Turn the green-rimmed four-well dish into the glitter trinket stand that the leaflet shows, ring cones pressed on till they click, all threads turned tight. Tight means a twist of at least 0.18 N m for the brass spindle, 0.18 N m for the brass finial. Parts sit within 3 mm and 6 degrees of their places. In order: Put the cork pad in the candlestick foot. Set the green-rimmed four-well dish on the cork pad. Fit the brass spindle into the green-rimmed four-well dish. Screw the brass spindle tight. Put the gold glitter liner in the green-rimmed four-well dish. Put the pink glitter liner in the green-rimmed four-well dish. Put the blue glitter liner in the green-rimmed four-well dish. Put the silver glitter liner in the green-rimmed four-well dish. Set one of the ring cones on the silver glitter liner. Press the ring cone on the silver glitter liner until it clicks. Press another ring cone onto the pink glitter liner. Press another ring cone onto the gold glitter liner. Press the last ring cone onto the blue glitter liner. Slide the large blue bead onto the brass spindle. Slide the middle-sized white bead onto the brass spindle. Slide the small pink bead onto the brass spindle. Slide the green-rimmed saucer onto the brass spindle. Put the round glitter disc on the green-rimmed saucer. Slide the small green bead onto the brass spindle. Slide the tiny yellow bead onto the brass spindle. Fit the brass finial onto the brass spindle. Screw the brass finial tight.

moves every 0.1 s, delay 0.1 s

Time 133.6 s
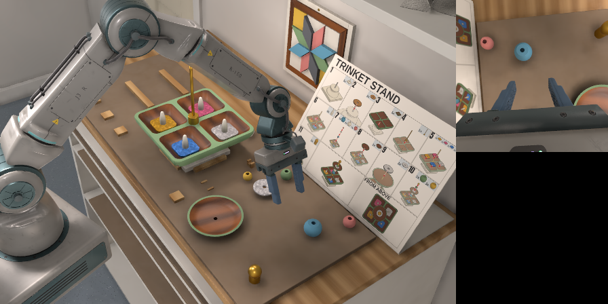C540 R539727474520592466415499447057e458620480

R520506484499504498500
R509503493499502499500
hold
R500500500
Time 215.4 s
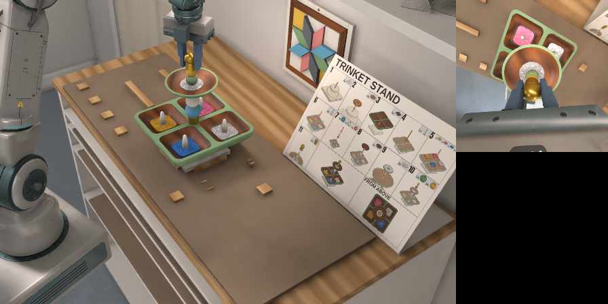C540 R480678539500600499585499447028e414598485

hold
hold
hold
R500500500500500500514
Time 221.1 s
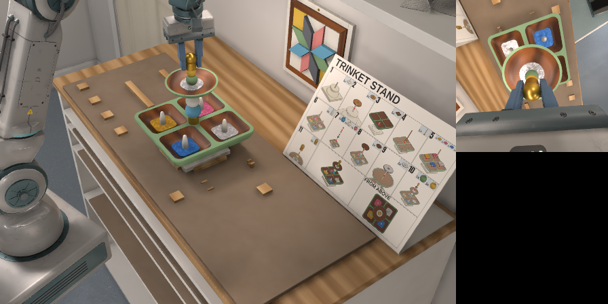C540 R480678539500600499403500476028e424598475

R500500500500564500500
R500500500500564500500
R500500500500564500500
R500500500500564500500
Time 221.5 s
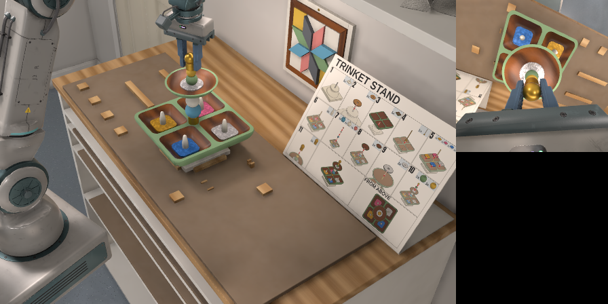C540 R480678539500600499420500560028e421597477

R500500500500564500500
R500500500500564500500
R500500500500564500500
R500500500500564500500
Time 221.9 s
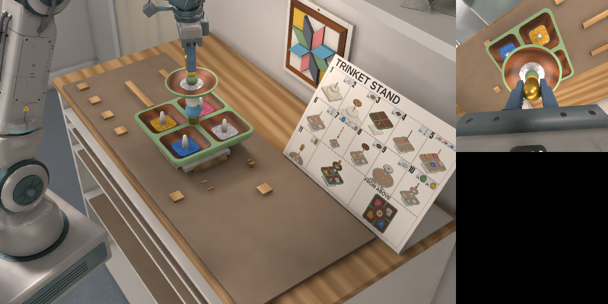C540 R480678539500600499495501600028e419598479

R500500500500564500500
R500500500500564500500
R500500500500564500500
R500500500500563500500
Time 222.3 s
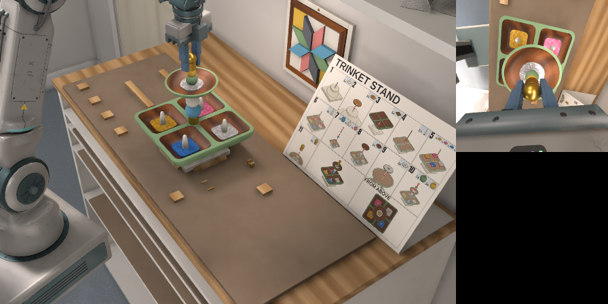C540 R480678539500600499573501568028e418598481

R500500500500563500500
R500500500500564500500
R500500500500564500500
R500500500500560500500
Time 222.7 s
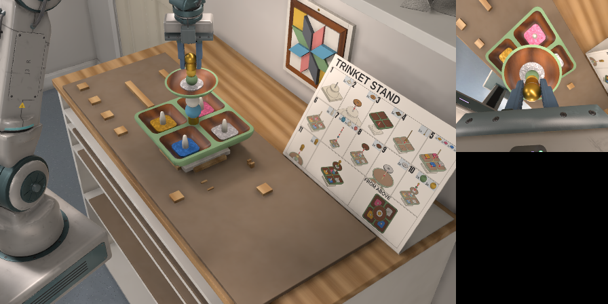C540 R480678539500600500599500487028e415598483

R500500500500540500500
hold
hold
R500500500500500500500
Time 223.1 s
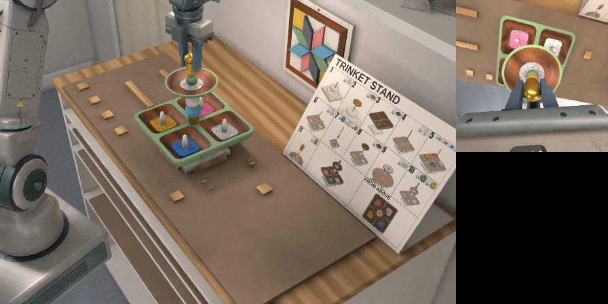C540 R480678539500600500577500436028e414598485

hold
R500500500500500500514
hold
hold
hold
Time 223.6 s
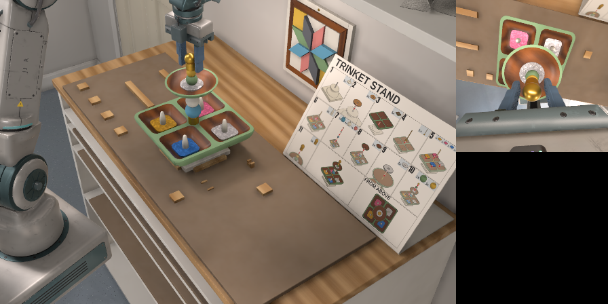C540 R480678539500600500577500436042e414598485

R500500500500487500500
R500500500500464500500
R500500499500444500500
R500500499500437500500
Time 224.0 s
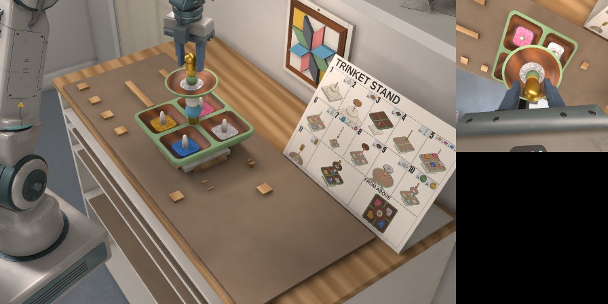C540 R480678539500600500592500462042e414598485

R500500499500436500500
R500499500500436500500
R500499500500448500500
R500499500500472500500
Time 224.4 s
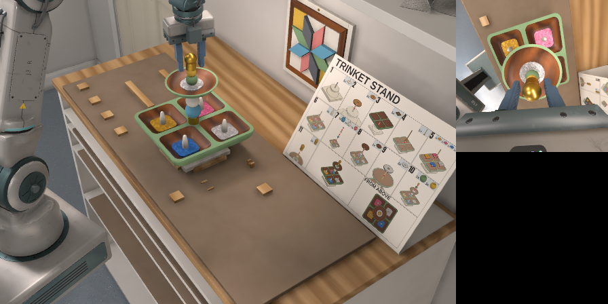C540 R480678539500600499589500546042e417598482

hold
hold
hold
R500500500500500500477
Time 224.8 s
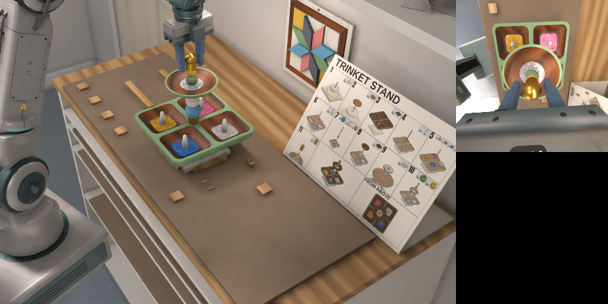C540 R480678539500600499581500559042e417598481

hold
hold
hold
R500500500500513500500
R500500500500537500500
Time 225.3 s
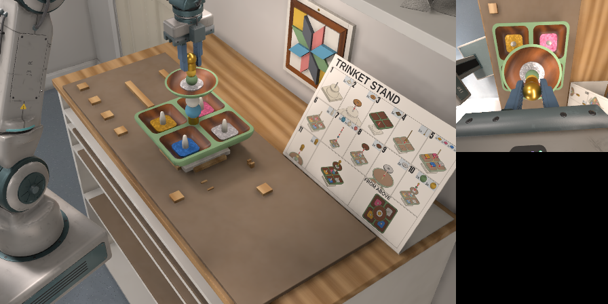C540 R480678539500600499581500559028e417598481

R500500500500556500500
R500500500500563500500
R500500500500564500500
R500500500500565500500
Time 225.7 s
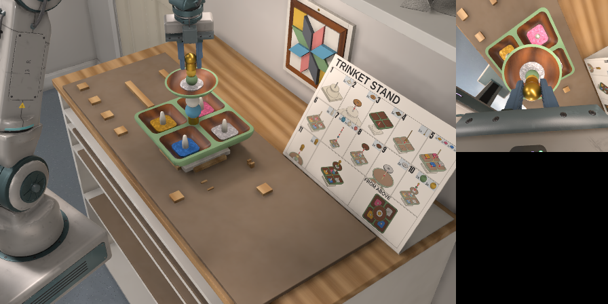C540 R480678539500600500600500499028e416598483

R500501500500553500500
R500501500500529500500
hold
hold
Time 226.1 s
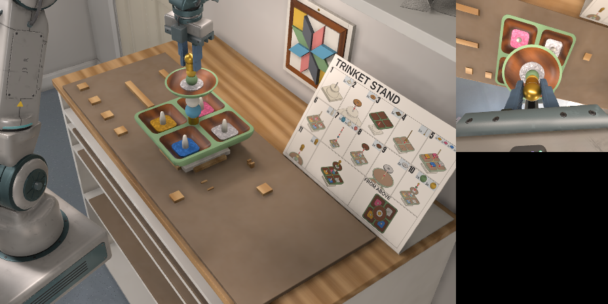C540 R480678539500600500578500437029e414598485

R500501500500502500516
hold
hold
hold
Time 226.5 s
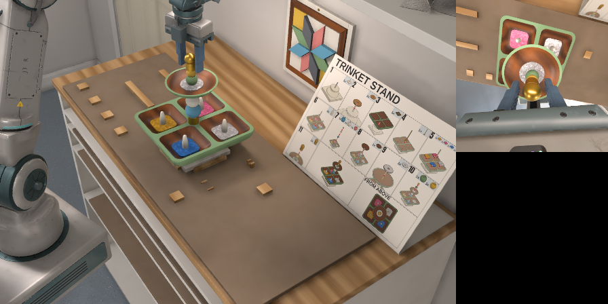C540 R480678539500600500577500436044e414598485

R500498499
R500491500
R500482500
R500471500
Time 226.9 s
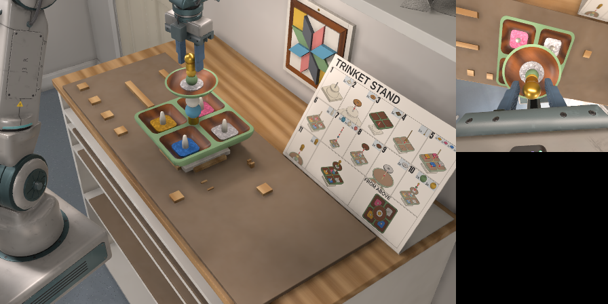C540 R480675539500600500576500435044e413598484

R501465498
R504466493
R507473486
R513485475
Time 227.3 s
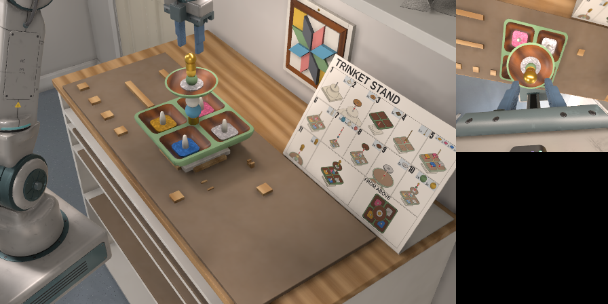C540 R481663537500600500576500435044e413597482

R518495467
R520500463
R519501465
R515501472
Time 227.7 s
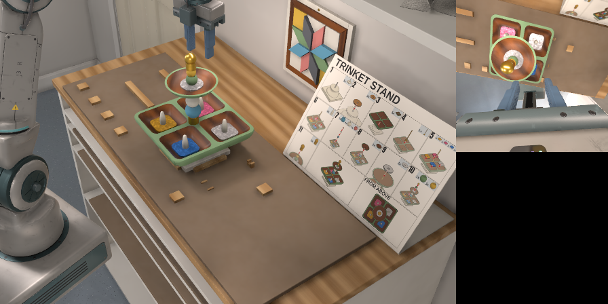C540 R487661524500600500576500435044e414596478

R510500481
R505500491
hold
hold
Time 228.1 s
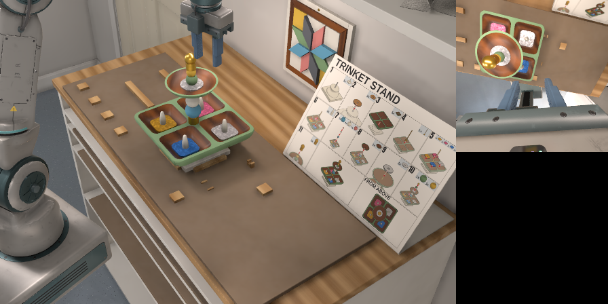C540 R491661517500600500576500435044e414595475

hold
hold
hold
R500500500
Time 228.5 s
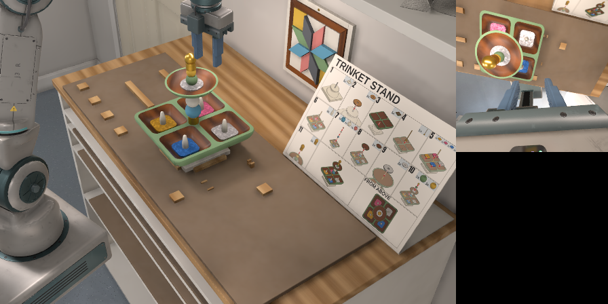C540 R491661517500600500576500435044e414595475

hold
hold
hold
hold
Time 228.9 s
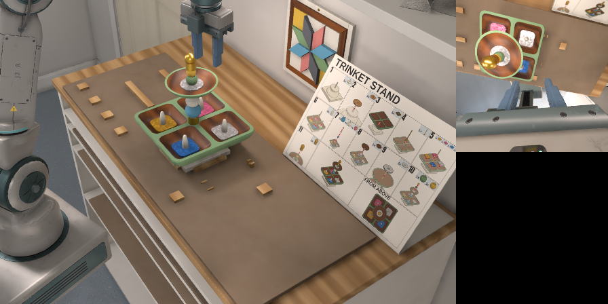C540 R491661517500600500576500435044e414595475

done
